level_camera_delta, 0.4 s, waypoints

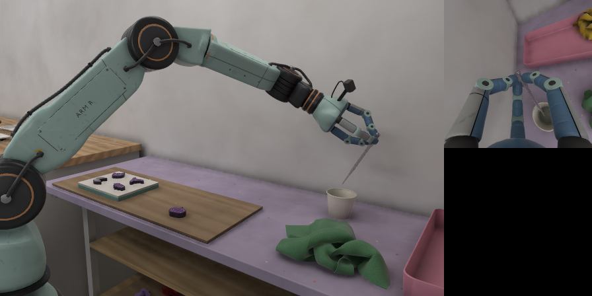R 361 151 806, 82 49 -28, -56 75 -34, 5, tips 0 -9 144, 13 8 146, -6 2 144. Camera 357, 0 22 98, 100 -1 0

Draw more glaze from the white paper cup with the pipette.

R519500496501499499495t501506497i482491489m514499493
